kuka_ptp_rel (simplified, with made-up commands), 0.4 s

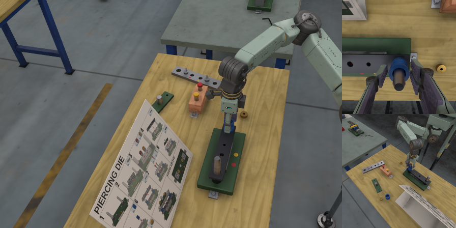R joints 55 108 -78 116 -69 92 63, 642 47 111, 1 0 -100, 0 -100 0, 47. Torso joints 590. Base. Camera 520 863 1048, 26 -63 -73, -95 -30 -8

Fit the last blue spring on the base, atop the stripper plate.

PTP_REL {A1 0.00, A2 2.00, A3 2.90, A4 -2.13, A5 2.93, A6 2.29, A7 -0.85}
